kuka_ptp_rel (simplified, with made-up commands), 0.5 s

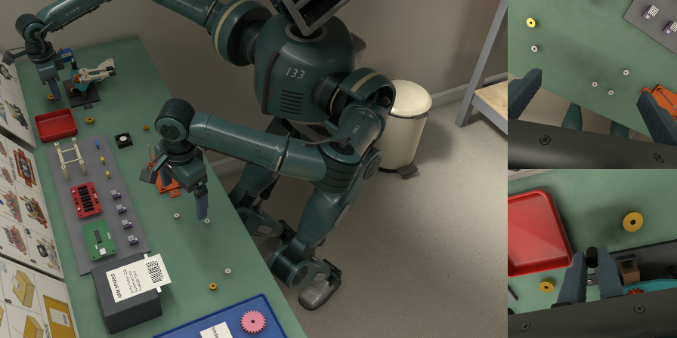R joints -52 128 31 65 -57 81 13, 499 -496 880, -5 2 -100, -28 -96 0, 14. L joints 109 28 -89 79 -75 103 -127, 508 134 991, 0 0 -100, 0 -100 0, 110. Torso joints 257. Base. Camera 899 772 1839, -47 -51 -72, -75 66 2

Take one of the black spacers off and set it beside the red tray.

R: PTP_REL {A1 -5.93, A2 -0.14, A3 2.37, A4 -1.25, A5 -0.82, A6 -3.04, A7 -0.13}
R: GRIP(9.1)
L: PTP_REL {A1 -0.10, A2 -0.02, A3 -0.05, A4 -0.01, A5 -0.06, A6 -0.09, A7 -0.02}
SET_torso({t1 0.9})
